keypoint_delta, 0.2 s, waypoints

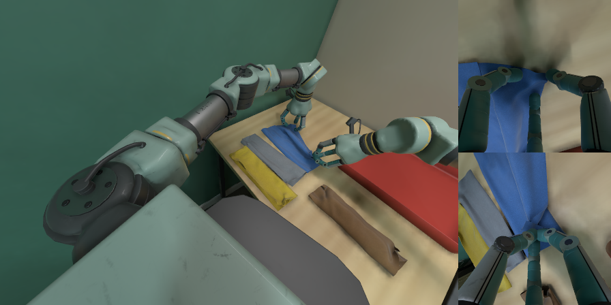R 316 432 343, -38 82 42, 67 56 -50, 0, tips 0 -2 147, 5 7 147, -9 4 143. L 294 465 551, 10 99 10, 67 -14 73, 38, tips 0 27 147, 24 -14 146, -24 -13 146. Base. Camera 482, 0 77 64, 100 0 0

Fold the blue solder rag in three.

R500500500497497502503502498t500512493i486488490m505499497 L499502499496502494505500504t500495500i497502500m504502500 B500500500
